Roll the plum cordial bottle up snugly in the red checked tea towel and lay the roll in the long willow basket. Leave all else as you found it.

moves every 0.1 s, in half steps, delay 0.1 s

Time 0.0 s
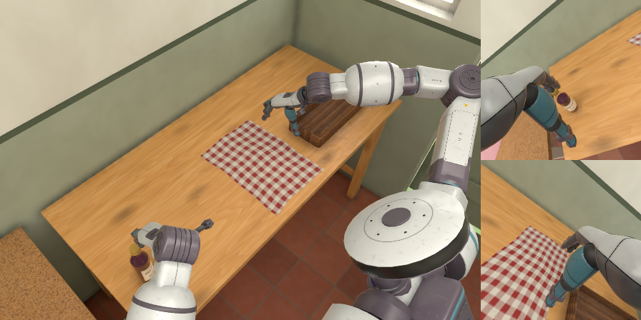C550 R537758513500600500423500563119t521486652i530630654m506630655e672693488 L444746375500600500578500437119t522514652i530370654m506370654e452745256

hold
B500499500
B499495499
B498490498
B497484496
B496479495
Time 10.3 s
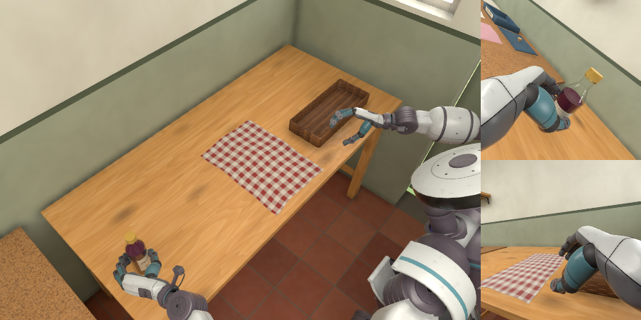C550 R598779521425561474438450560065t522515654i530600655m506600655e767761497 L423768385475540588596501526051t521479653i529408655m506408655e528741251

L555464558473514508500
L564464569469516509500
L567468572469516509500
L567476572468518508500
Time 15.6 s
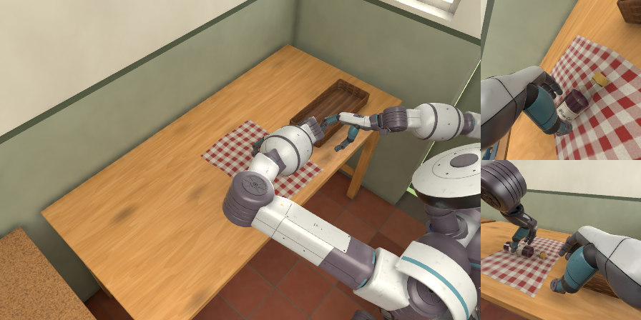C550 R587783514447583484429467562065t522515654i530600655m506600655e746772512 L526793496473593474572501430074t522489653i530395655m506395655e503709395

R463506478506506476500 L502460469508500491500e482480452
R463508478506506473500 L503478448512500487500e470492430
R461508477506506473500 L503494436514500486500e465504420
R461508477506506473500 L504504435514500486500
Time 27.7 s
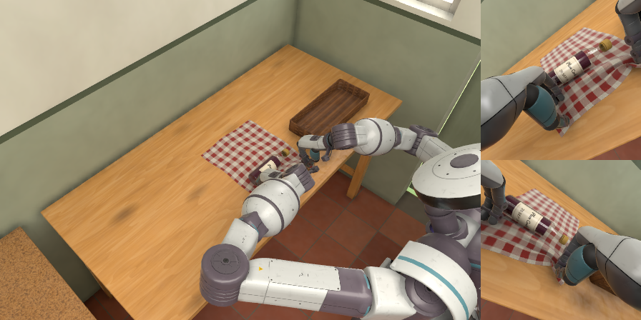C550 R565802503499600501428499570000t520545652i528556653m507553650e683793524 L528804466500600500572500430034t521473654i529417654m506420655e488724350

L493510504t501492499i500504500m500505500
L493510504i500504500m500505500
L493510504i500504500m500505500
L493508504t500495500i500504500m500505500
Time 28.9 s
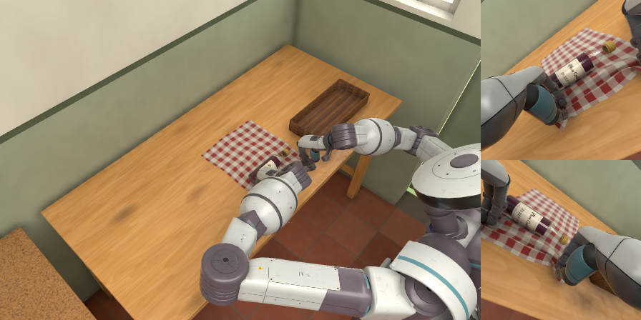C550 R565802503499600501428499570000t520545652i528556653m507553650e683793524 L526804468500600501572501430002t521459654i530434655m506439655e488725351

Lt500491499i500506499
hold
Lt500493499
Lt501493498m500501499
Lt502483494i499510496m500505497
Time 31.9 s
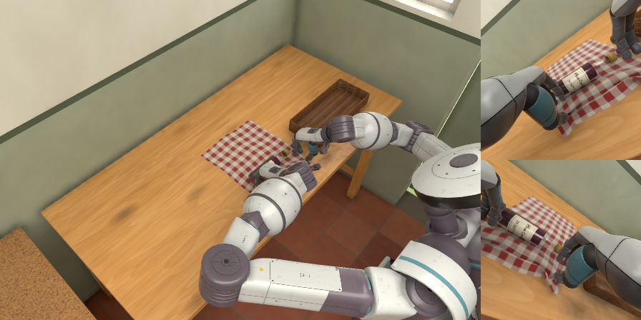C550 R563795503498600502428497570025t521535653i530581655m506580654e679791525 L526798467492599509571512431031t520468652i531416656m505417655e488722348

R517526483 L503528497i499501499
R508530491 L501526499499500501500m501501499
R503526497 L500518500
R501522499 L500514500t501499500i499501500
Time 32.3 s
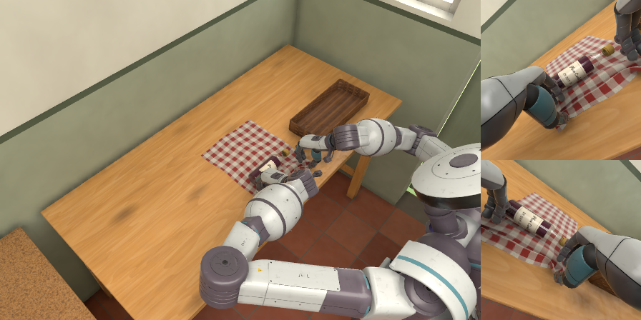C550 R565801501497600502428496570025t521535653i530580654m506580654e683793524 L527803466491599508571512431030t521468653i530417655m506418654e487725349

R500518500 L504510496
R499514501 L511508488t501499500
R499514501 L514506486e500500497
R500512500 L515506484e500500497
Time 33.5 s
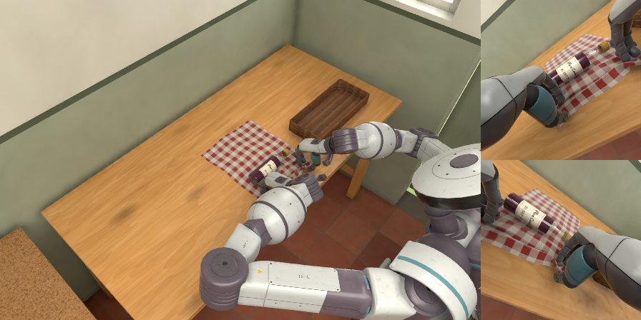C550 R565804501497600502428497570023t521535653i530579655m506579654e684795523 L530804463493600507571510430023t521463653i529420655m506419654e487725349

R494510506i500495500m500496500 L493512507t500497500i500506499m500504500
R493510507t500505500i500495500m500496500 L494510506t500495500i500506500m500505500
R493510507t500506500i500495500m500496500 L493510504500500500500
R493510507t501507500i500495500m500496500 L492510506t500495500i500505500m500505500
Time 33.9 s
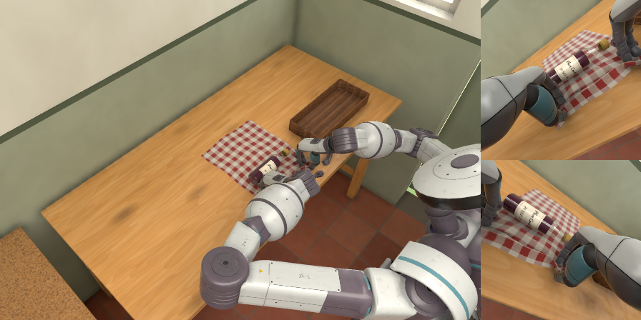C550 R565804502498600502428497570017t521536654i530572655m506574654e684795523 L530804463496600504571505430014t521461654i529428655m506425654e487725349

R493510507t501508499i500495500m500496500 Lt500494500i500506500m500505500
Rt501509499i500495500m500496500 Lt500494500i500506500m500505500
R496510504t500509499i500494500m500495500 Lt501493500i500506500m500505500
Ri500494499m500495500 Lt501492499i500507499m500505500
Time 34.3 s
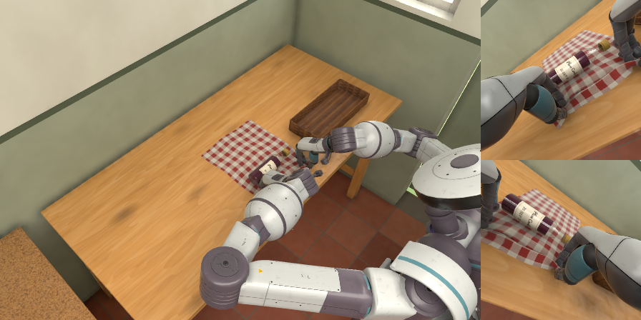C550 R564804502498600502428497570005t521542654i530566655m506568654e683795523 L529804464496600504571505430004t521457654i529434655m506431654e487725349

Rt500507499i500494499m500495500 Lt501492499m500505500
Rt500507499m500495500 L499508501t500493499m500505500
Rt500508499m500495500 Lt500493499m500505500
Rt501508499 Lt500493500m500504500
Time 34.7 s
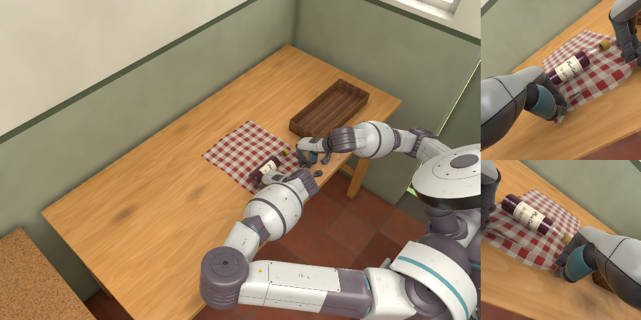C550 R564804502497600502428497570000t521544654i530563655m506563655e683795523 L529804464496600504571505430000t521451654i530437655m506437655e487725349

Rt501514496i500492497m500497498 Lt501494498i500505498m500502499
Rt503525491i499484494m500493496 Lt502483494i499512495m500505497
Rt504533487i498478491m501491495 Lt504473488i499519492m501509495
Rt504532487 Lt504470487i499521491m501509495
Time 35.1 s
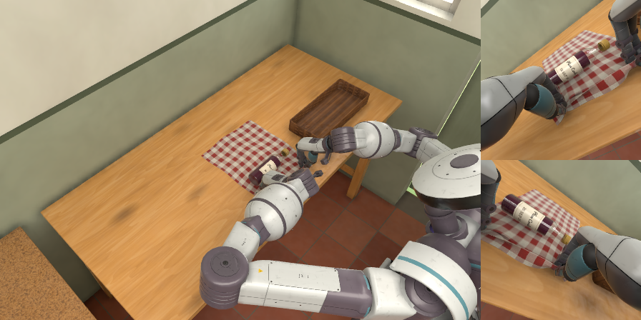C550 R564804502497600502428497570000t521546654i531562655m506559653e683795523 L529804464496600504571505430000t520449654i528437655m506439654e487725349

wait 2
Lt505470487
hold
R499506501 L496504502
R496496504 L494494503499500499500e501486499
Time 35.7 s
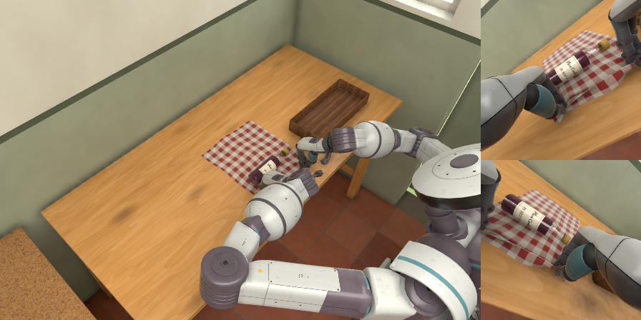C550 R564804503497600502428497570000t521546654i531561655m507559653e683795523 L529804464496600504571505430000t520449654i529438655m506439654e487725349

R494484506 L494482506
R493472507499500499500 L493472507499500499500
R492466509 L492468509497500497500
R486458514 L485462513
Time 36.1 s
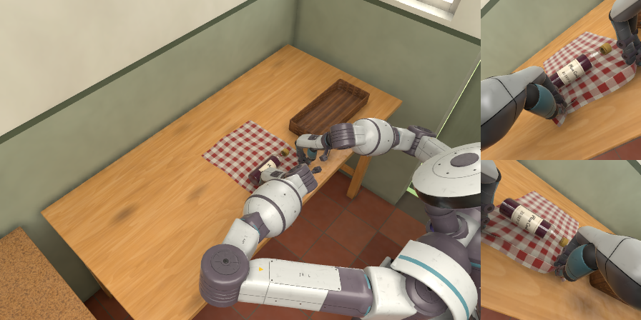C550 R562799504498600501428498570000t521546654i531562655m507559653e680792524 L528799465498600502572503430000t520449654i529438655m506439654e488721349

R485460516500500497500e472476515 L483462517497500497500
R485464516e480482512 L485468516e503478503
R488474513499500499500e479486508 L488476513499500499500
R494486506 L493486507
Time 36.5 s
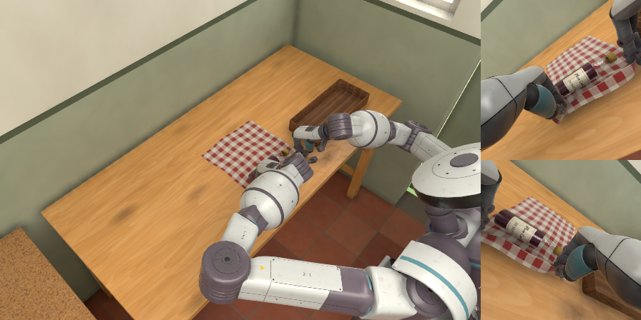C550 R559791507499600501428499570000t521546654i531562655m507559653e675788526 L524792468499600501572501430000t520449654i529438655m506439654e488717349

hold
R500498500
hold
L500500500
R499500501 L499500501
R489494512 L488494513
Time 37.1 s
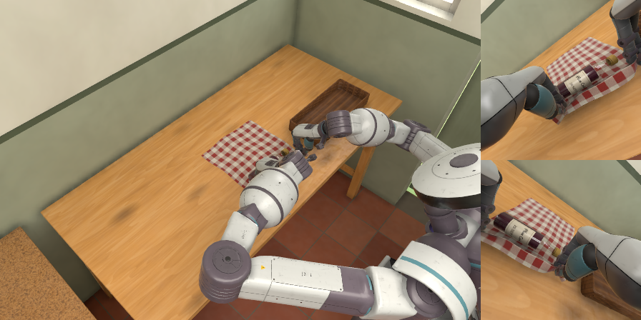C550 R559791507499600501428499570000t521546654i531562655m507559653e675788526 L524792469499600501572501430000t520449654i529438655m506439654e488717349

R475488523 L475486526
R463486536 L464482538e505488518
R457488545 L456482546e505486521
R455492548 L452488551e503492523
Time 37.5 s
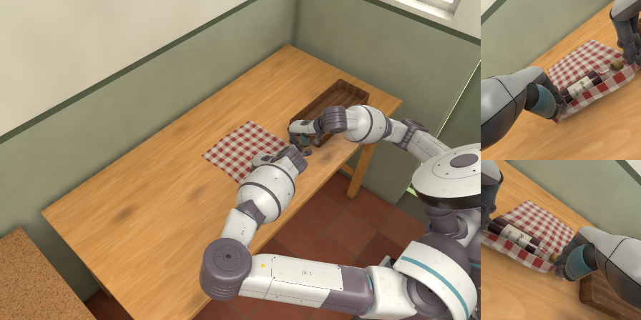C550 R553788513500600501428499570000t521546654i531562655m507559653e669786527 L518789475499600500572501430000t520449654i529438655m506439654e489715353

R453500546 L452496551
R453504546 L450502549
R454512545 L452510548
R457516545e480494498 L453516546e504510528
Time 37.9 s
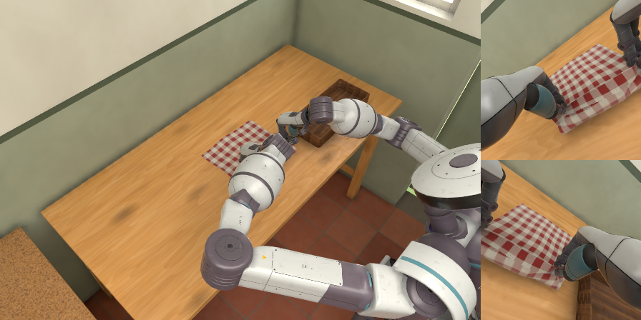C550 R543788523500600500428500570000t521546654i531562655m507559653e662785526 L507788485500600500572500430000t520449654i529438655m506439654e489717359

R460518542e480496498 L459520543e504508528
R466522536e484502496 L464524538e503512525
R472528529e490506496 L468526530
R476526522 L474526525
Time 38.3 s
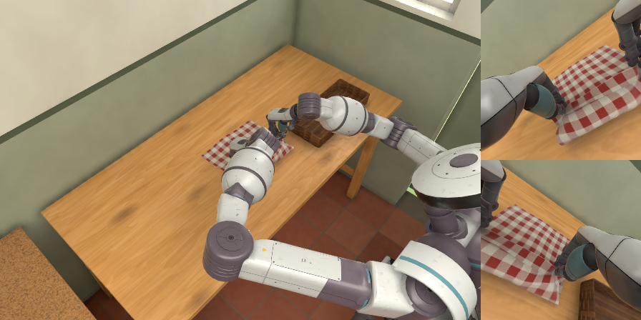C550 R534793531500600500428500570000t521546654i531562655m507559653e658784526 L499793494500600500572500430000t520449654i529438655m506439654e490719365

R483524517 L482526519
R490516510 L490518510
hold
hold
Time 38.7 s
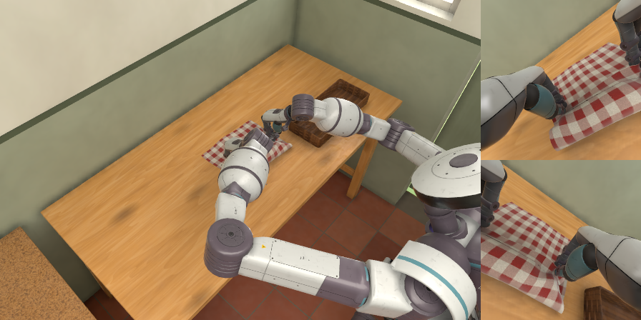C550 R531797535500600500428500570000t521546654i531562655m507559653e657785525 L495797498499600500572501430000t520449654i529438655m506439654e490722367

hold
L500500500
hold
hold
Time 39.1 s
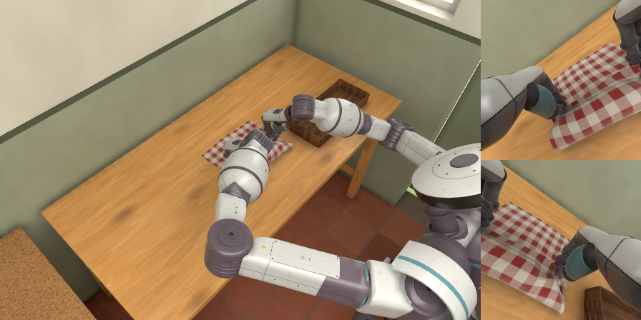C550 R531797534499600501428499570000t521546654i531562655m507559653e658786525 L495797498499600501572501430000t520449654i529438655m506439654e490722367

hold
hold
R494500503 L496500504
R490500507t503526490i498486494m500497498 L492500509t504477490i500512495m501505497
R488498513t501508496i498502499m499510500 L488498513t503496497i500498499m500492500
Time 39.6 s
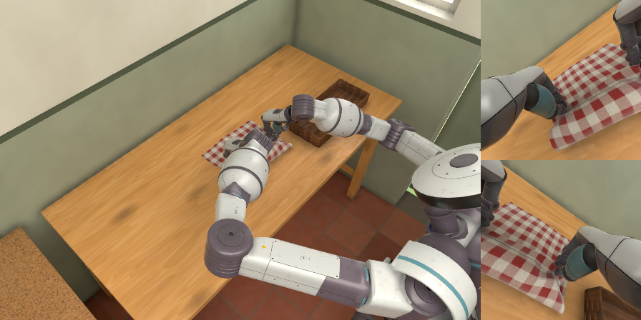C550 R531797535499600501428499570000t521546654i531562655m507559653e657785525 L494797498499600501572501430000t520449654i529438655m506439654e490722367

R486492514t500491499i499517500m499520502 L488494513t502512500i500485501m500484501
R489478512t500485500i499517501m499517501 L490482510t501517501i500482501m500486500
R492462509t501482501i499520500m500515501 L493470507t501518501i500486500m500485500e503484503
R495448517t500491500i499509499m500507500 L493454507t500510500i500491499m500491500e504474501
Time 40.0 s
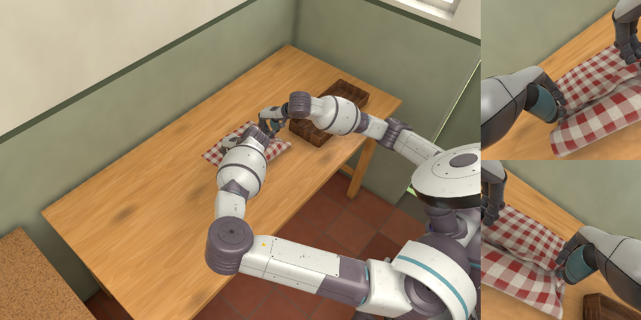C550 R528794538500600501428499570020t521537653i530578656m506578654e654783525 L492794501499600501572501430017t522461653i530423656m506424654e491720369

R502440530t500498500i500503499 L497446506503500503500e503474497
R520452555i500499500 L520452500510500510500e500478489
R537472577 L542470490516500515500e498486482
R547478589 L555476486520500519500
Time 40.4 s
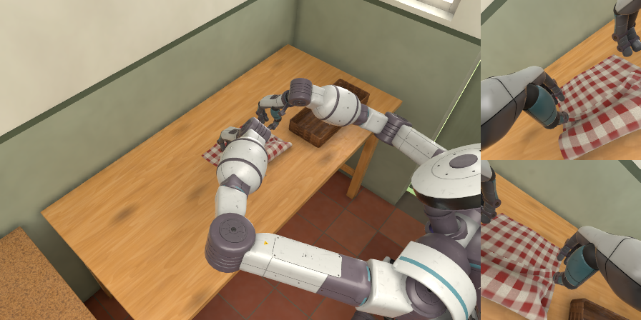C550 R530783546500600501428499570031t521532653i530584655m506583655e655776528 L494784501495600506571508430030t522467653i530417654m506417654e491716366

R553486589 L562490481520500522500
R550488589500500500500e543480513 L562492481520500522500
R549488588e538480512 L559496482519500521500
R549488585e531480511 L556498484519500518500
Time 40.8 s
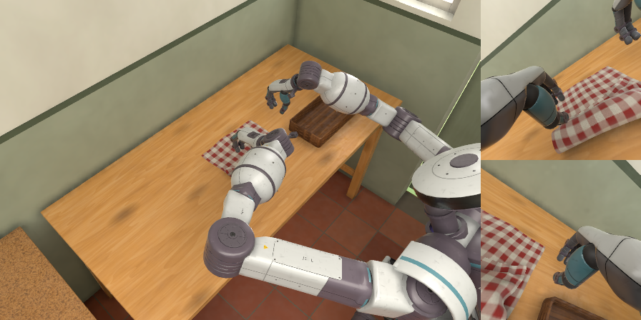C550 R541780566500600500428500570031t521532653i530583655m506583655e664773531 L506781498479595521568530433030t522467653i530417654m506417654e490717364

R544490578e524484509 L552498486517500517500
R535490561500502500500e519486507 L538498489513500512500
R522494540 L524500492507500510500
R509496520 L511500497503500506500
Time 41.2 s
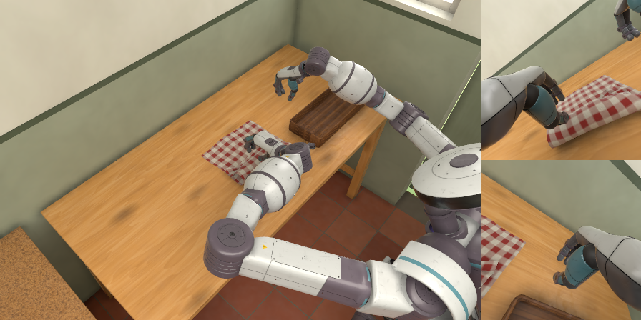C550 R549778581500600500429500570030t521532653i530583655m506583655e668770532 L515779496468590531564545437030t522467653i530417654m506417654e490719366

R503500506
hold
hold
R500500500 Li500499500
Lt518494500i501486502m500494502
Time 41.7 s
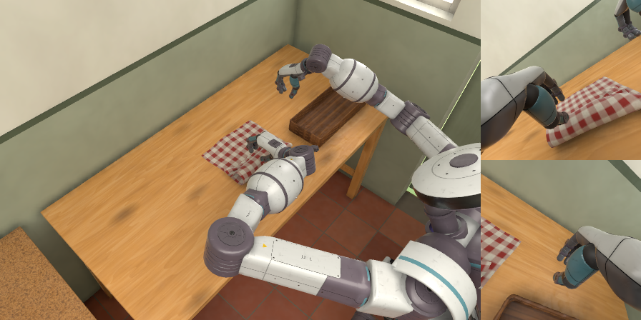C550 R550777582500600500429500570030t521532653i530583655m506583655e668770532 L516779496467589532563546438030t522467653i530417654m506417654e490719366

Lt548472491i503457498m500473506
Lt561448473i505427481m500431497
Lt544432454i506427466m500417481
Lt503430446i504458474m501435473
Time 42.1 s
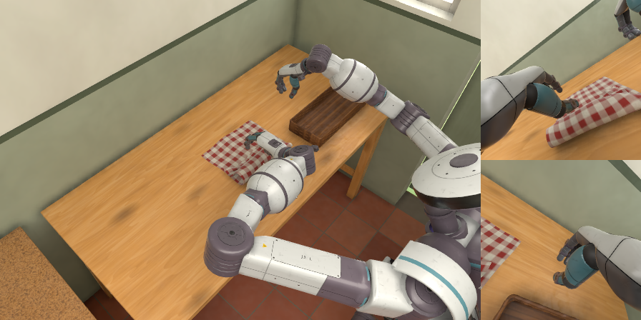C550 R550777583500600500429500570030t521532653i530583655m506583655e668770532 L516779496467589532563546438049t581431638i534357646m506366659e490719366

Lt490455463i502483486m501468480
Lt484478483i501491491m501487489
Lm500490490
L501504499t494498501
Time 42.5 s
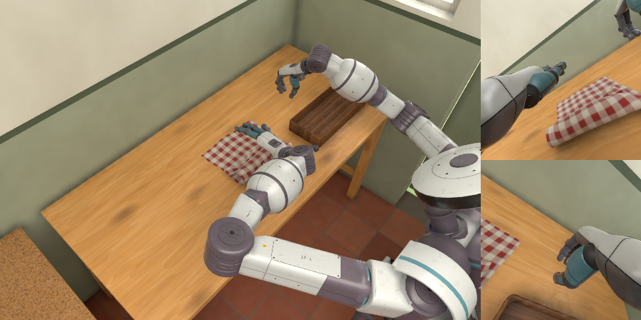C550 R550777582500600500429500570030t521532653i530583655m506583655e668770532 L516779496467589532563546438033t576374592i537325622m507316632e490719366

L508518491
L517536483t499499500e497516500
L528560471e497528503
L537576464500498500500e496542507
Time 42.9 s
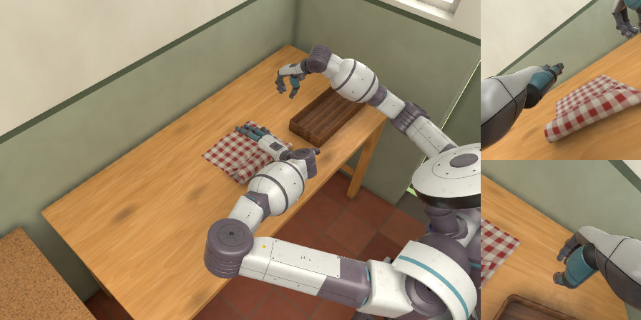C550 R550777582500600500429500570030t521532653i530583655m506583655e668770532 L519785493467589532563546438036t573373592i537322619m506310626e490722366

L541586459t501500499e497554511
L543588461e500552517
L532578470t499500500e502542516
L518564484e503540514
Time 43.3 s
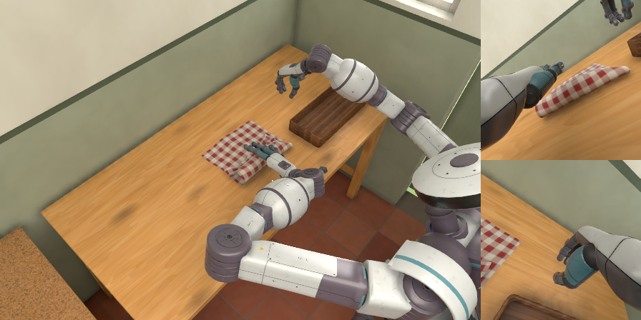C550 R550778582500600500429500570030t521532653i530583655m506583655e668770532 L528803485467589532564546438036t574372591i537322619m506310626e490733369

L500548500e502532507
L485536513e503518508
L465520533e503506508
L452506548e503498508
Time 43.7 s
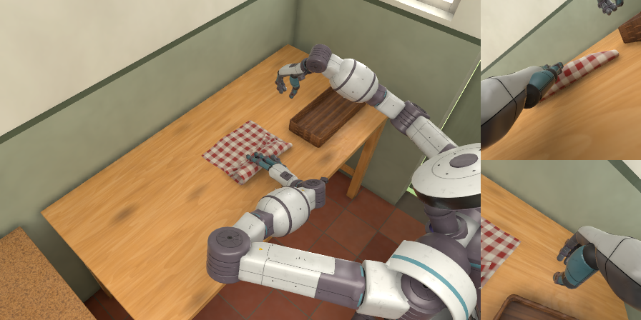C550 R550777582500600500429500570030t521532653i530583655m506583655e668770532 L527813486467589532564546438035t572372592i537322619m506310626e490738371

L446500554e503494508
L446498554e502494507
L446500554t499500500e503500511
L443502554t500500501e505500515
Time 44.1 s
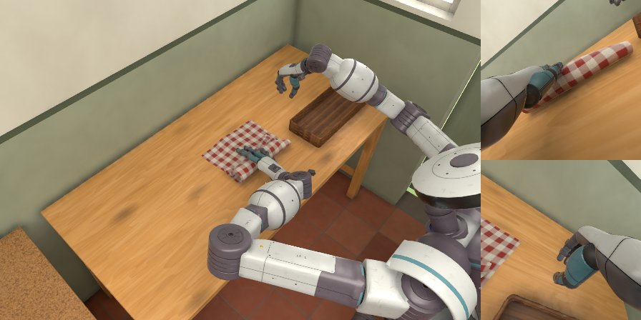C550 R550777582500600500429500570030t521532653i530583655m506583655e668770532 L515813497467589531564546438035t572372591i537322619m506310626e491737373

L442500555t501500501e506498520
L445500555e505496518
L445502555e508500524
L443502554t500501502e508502524
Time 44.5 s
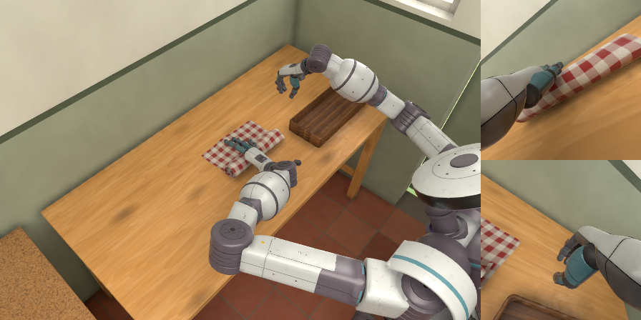C550 R550777582500600500429500570030t521532653i530583655m506583655e668770532 L503812509467589532564546438034t572371591i537322619m506310626e492736377

L443502554e509502528
L445500555e511504529
L445502555t502501500e512504531
L446502554e512506531
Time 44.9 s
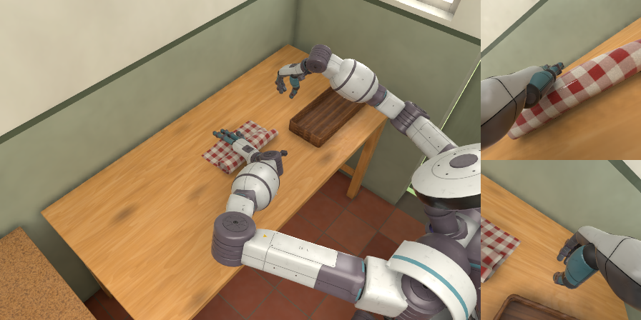C550 R550777582500600500429500570030t521532653i530583655m506583655e668770532 L491812521467589531564545438036t573373593i537322619m506310626e494736384

L450500549t501500500e512508531
L454500545t499499500e512506528
L464500535t498499500e510506524
L474496525e508504518
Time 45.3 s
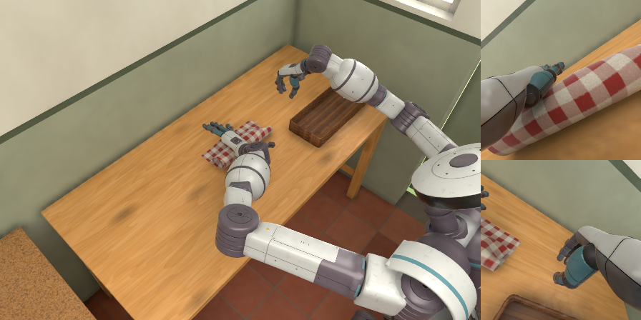C550 R550777583500600500429500570030t521532653i530583655m506583655e668770532 L480812531467589531564545438036t574373592i537322619m506310626e497737390

L485480516t500500499e503494506
L496466504t501500499e498484496
L519466480t499499500e491478478
L546476455e485480464
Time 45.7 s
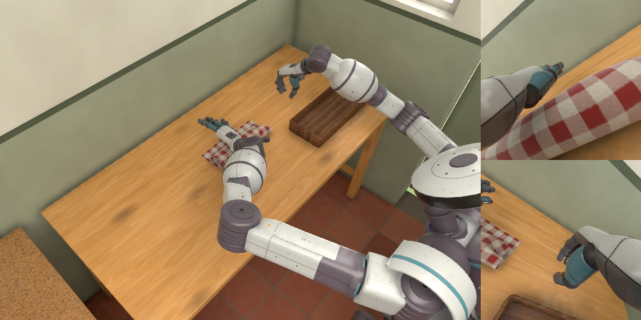C550 R550777583500600500429500570030t521532653i530583655m506583655e668770532 L479807532467589532564546438036t574373592i537322619m506310626e496734389

L563488436e482486455
L573498426t501500500e483490457
L576504426t501500500e485492458
L572504430e489496468
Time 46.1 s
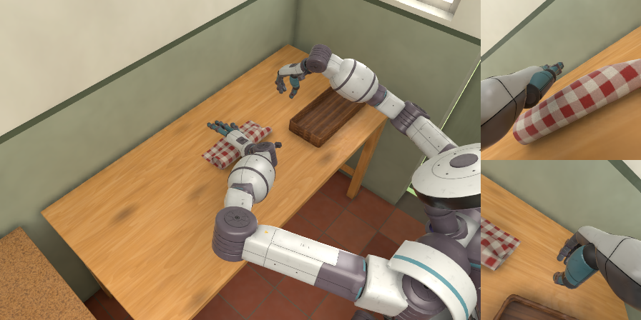C550 R550777582500600500429500570030t521532653i530583655m506583655e668770532 L492805519466588533564547439036t574373592i537322619m506310626e493732380

L555504445t498499500e492498476
L539504462t499500500e495498485
L521504481e497498492
Le500498500
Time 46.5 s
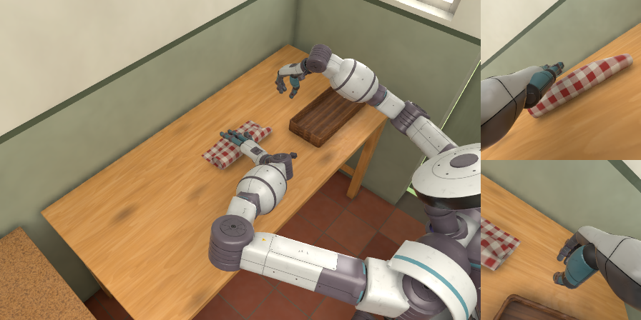C550 R550777582500600500429500570030t521532653i530583655m506583655e668770532 L503805509467588532564547439036t575373592i537322619m506310626e491732375

hold
hold
Rt500499500i500501500m500502500 L515500484
Rt500495500i500505500m500505500 L528502468t499500500
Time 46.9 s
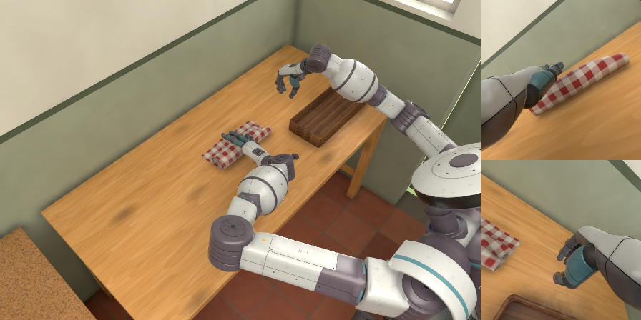C550 R550777583500600500429500570031t521532653i530583655m506583655e668770532 L503806508467589532564546438035t573372592i537322619m506310626e491732375

Rt500492500i500508500m500508500 L529518467e495508487
Rt500490500i500510500m500510500 L521532478500502500500e498514496
Rt500489500i500511500m500511500 L500536500e500518503
Rt500489500i500511500m500511500 L478528520e503514511
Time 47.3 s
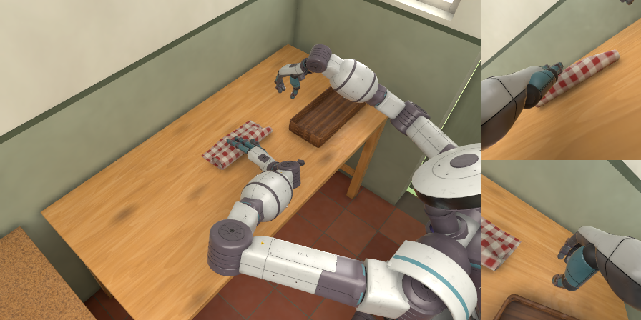C550 R550777582500600500429500570049t521523653i530593655m506593655e668770532 L509810503467589532563546438035t572372592i537322619m506310626e491735374

Rt500489500i500511500m500511500 L460514539e506506520
Rt500489500i500511500m500511500 L450504552e508502524
Rt500489500i500511500m500511500 L446500557e509502528
Rt500489500i500511500m500511500 L445498555e509502528
